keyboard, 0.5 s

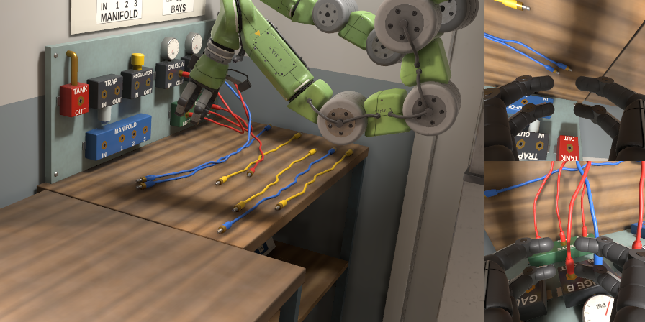R -15 373 1959, -11 98 -16, -55 -20 -81, 22, tips 19 -19 131, 18 19 130, -18 19 131, -18 -19 130. L -80 411 1464, -34 94 7, -21 0 -98, 23, tips 19 19 131, 18 -19 131, -18 -20 131, -18 20 131. Base. Camera 589, 3 32 95, 100 -9 0

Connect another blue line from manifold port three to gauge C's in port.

R> d57 r4 w24 i3 e31 l4 L> a21 f50 w24 q23 l8
